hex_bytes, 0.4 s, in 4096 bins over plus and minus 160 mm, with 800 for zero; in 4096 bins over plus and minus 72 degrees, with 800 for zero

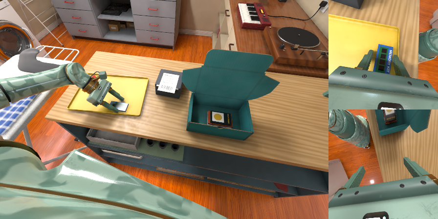R 445 297 197, -22 97 4, 19 0 98, 110. L -208 523 386, 65 75 -12, -19 0 -98, 56. Base. Head 22 56. Camera 1383, 0 83 56, 100 0 0

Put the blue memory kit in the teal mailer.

8008008008008008000007FC7FC7FA800800800A52800800800800800
